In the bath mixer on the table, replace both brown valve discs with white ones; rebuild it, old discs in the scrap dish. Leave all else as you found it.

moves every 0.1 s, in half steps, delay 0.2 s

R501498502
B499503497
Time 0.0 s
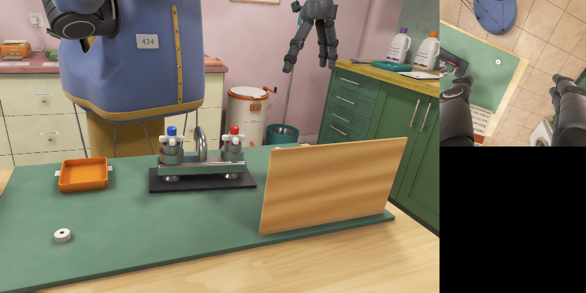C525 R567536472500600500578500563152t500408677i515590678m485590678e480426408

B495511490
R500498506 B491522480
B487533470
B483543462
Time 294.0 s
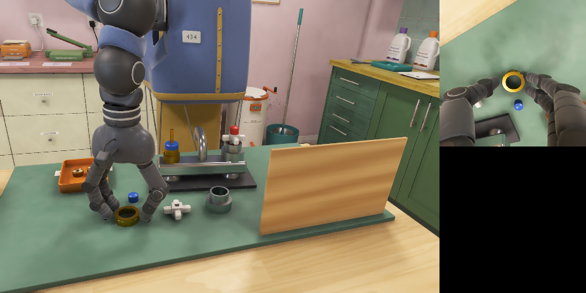C525 R464595372500600500402500519051t500462676i515536678m485536678e383469435

R501498502t500504500i500496500m500496500
R501498502i500495500m500495500
Rt500504500
Rt500504500i500495500m500496500
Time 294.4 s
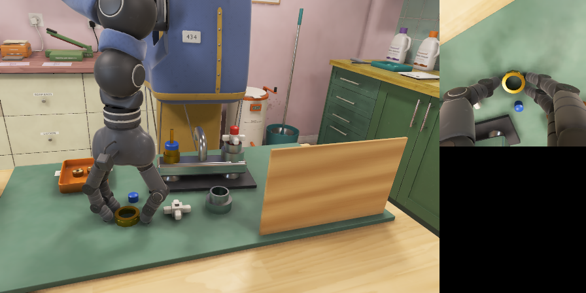C525 R464595372500600500402500519046t500465676i515533678m485533678e383469435

Rt500504500i500495500m500496500
Rt500499500i500499500m500496500
Rt500503499i500498499m500498499
Rt500511497i500492498m500493498
Rt500519495i500487497m500489497
Rt500520494i500486496m500487496
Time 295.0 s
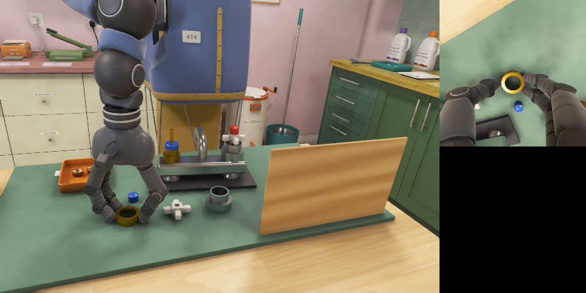C525 R464595372500600500402500519041t500467676i515530678m485529678e383469435

R501494502i500485496m500486496
R501482502t500519494i500484496m500485496
R502466506500498500500
R509440518500494500500
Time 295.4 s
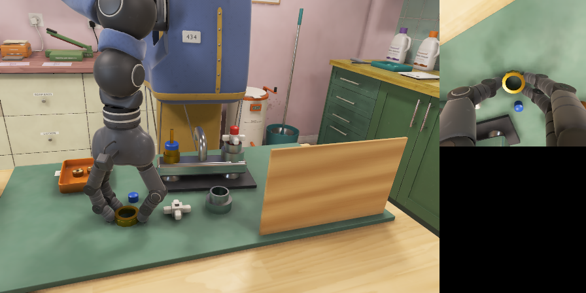C525 R464595372500600500402500519038t500469676i515530678m485529677e383469435

R515420535500490500500e496458518
R524412553498486501500e494450524
R529414568500482500500e494452524
R532420576501482502500e496454523
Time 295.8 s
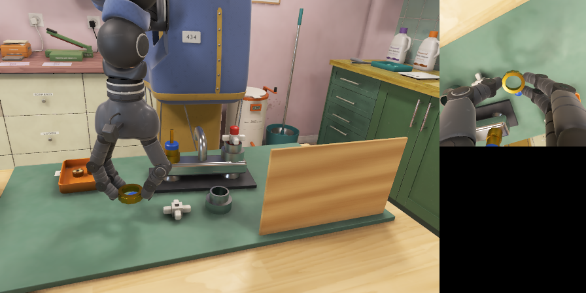C525 R466582377500600500401500514037t500469676i515529678m485529677e382463438

R533424579503482501500e497458522
R536430583503480501500e499462520
R538438586502480499500e501464519
R534454581502484499500
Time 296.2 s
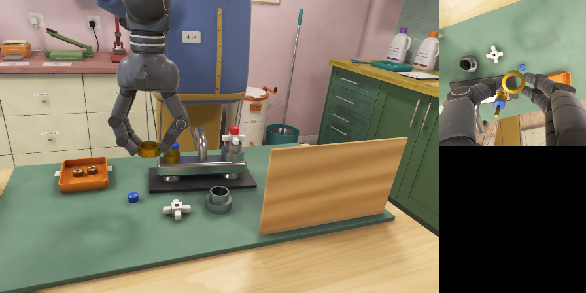C525 R473564395500600499400500498037t500469676i515529678m485529677e380449445

R530470572502488499500
R522492547
R511508526503498501500
R506508511
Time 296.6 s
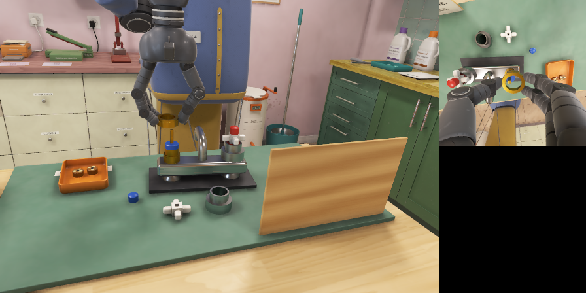C525 R479557409500600499401500489037t500469676i515529678m485529677e380445447

hold
hold
hold
hold
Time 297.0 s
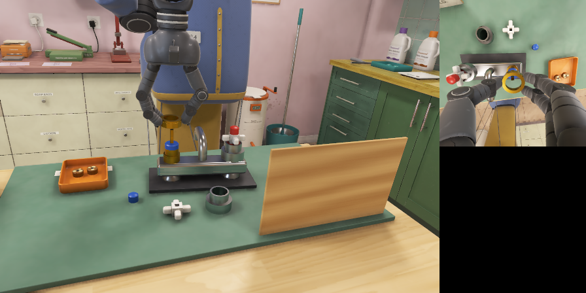C525 R480559410500600500401500489037t500469676i515529678m485529677e381445447

hold
R503510503
R504522505
R504534505
R501542504
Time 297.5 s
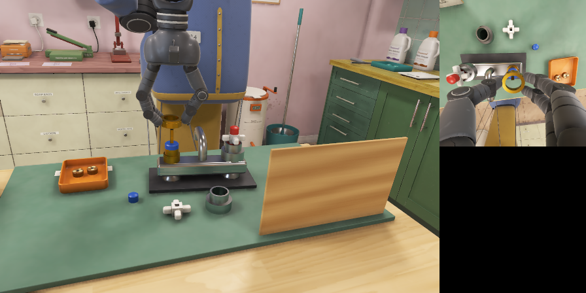C525 R480560410500600500401500489037t500469676i515529678m485529677e381446446

R501542504e500522487
R501534504
R501528504
R501528502
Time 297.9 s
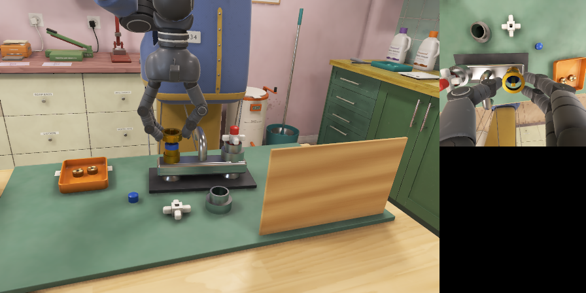C525 R480568411500600500401500489037t500469676i515529678m485529677e382450444

R501524502
R501520502
R503510501
hold
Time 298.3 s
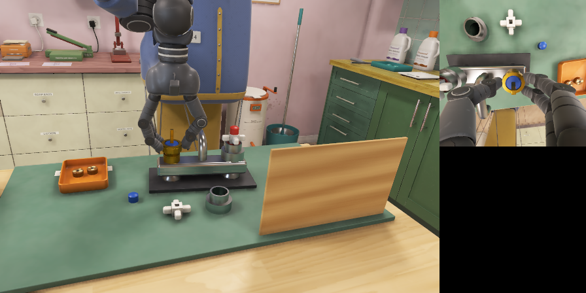C525 R480575411500600500401500489037t500469676i515529678m485529677e382454441

R501496504
R501496504
hold
hold
